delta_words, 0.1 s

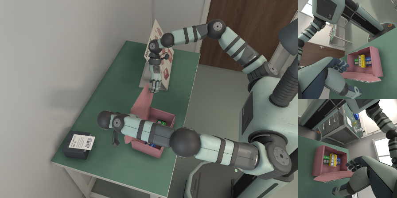R 22 815 787, -29 96 -7, 29 2 -96, 64, tips 13 1 105, 18 77 105, 3 78 105, -11 79 102. L -87 816 530, -15 95 26, -89 -2 -45, 64, tips 12 -1 105, 18 -78 105, 3 -78 106, -11 -78 102. Base. Camera 1830, 0 76 65, 100 0 0

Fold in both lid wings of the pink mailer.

R left 1 down 5 close 1t499500500i500500500m500500500r500500500 L left 1 down 4 away 2 close 1t500500500i500501500m500500500r500501500 B500500500
